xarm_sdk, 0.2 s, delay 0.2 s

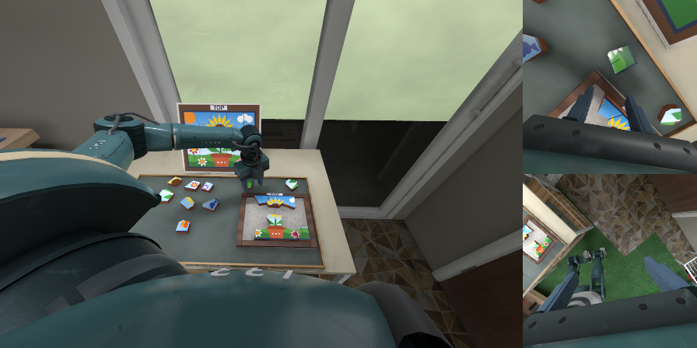R 362 -316 1281, 0 0 -100, 0 -100 0, 110. L 463 307 844, 0 0 -100, 90 -43 0, 52. Base. Head 32 46. Camera 98 43 1369, 59 37 -72, 53 -85 0
right.set_servo_cartesian([361.7, -316.2, 1281.0, -179.9, 0.0, 0.0])
right.set_gripper_position(850)
left.set_servo_cartesian([463.0, 306.7, 843.7, 180.0, 0.1, 64.8])
left.set_gripper_position(403)
base.move(0.0, 0.0, 0.0)
head.move(31.9, 46.0)

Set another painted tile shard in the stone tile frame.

right.set_servo_cartesian([361.7, -316.1, 1281.0, -180.0, 0.0, 0.0])
left.set_servo_cartesian([495.0, 335.8, 832.0, 179.7, -0.1, 96.1])
base.move(-0.2, 0.2, 0.0)
head.move(31.9, 45.9)
